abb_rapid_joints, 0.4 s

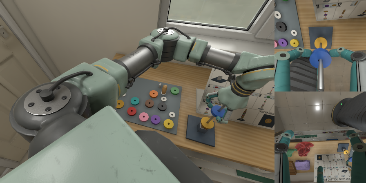R joints -13 128 21 106 -85 102 84, 386 -401 464, 0 0 -100, 0 100 0, 142, tips 0 -82 147, 71 41 147, -71 41 147. L joints 81 16 -86 92 -136 113 7, 501 30 204, 0 1 -100, 86 -51 -1, 49, tips 0 33 137, 28 -16 137, -28 -16 136. Torso joints 447. Base. Head 48 52. Camera 76 54 694, 40 45 -79, 74 -67 0
T_ROB_R: MoveAbsJ [-12.7,127.7,21.2,106.2,-85.0,101.6,84.3], vmax, fine, tool0;
T_ROB_R: g_MoveTo 142.1;
T_ROB_R: Set_thumb [0.0,-81.8,146.7];
T_ROB_R: Set_index [70.7,40.8,146.7];
T_ROB_R: Set_middle [-70.7,40.8,146.7];
T_ROB_L: MoveAbsJ [81.1,16.2,-85.8,91.5,-135.6,112.7,6.9], vmax, fine, tool0;
T_ROB_L: g_MoveTo 48.7;
T_ROB_L: Set_thumb [0.0,33.0,136.6];
T_ROB_L: Set_index [28.1,-15.6,136.6];
T_ROB_L: Set_middle [-27.6,-15.8,136.4];
Set_torso [446.6];
Set_base [0.0,0.0,0.0];
Set_head [48.1,52.5];

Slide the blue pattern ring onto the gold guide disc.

T_ROB_L: MoveAbsJ [80.8,16.2,-85.8,91.4,-135.8,112.4,7.0], vmax, fine, tool0;
T_ROB_L: g_MoveTo 53.5;
T_ROB_L: Set_thumb [0.0,36.0,139.6];
T_ROB_L: Set_index [30.1,-16.6,139.6];
T_ROB_L: Set_middle [-29.6,-16.8,139.4];
Set_base [0.0,-0.2,0.0];
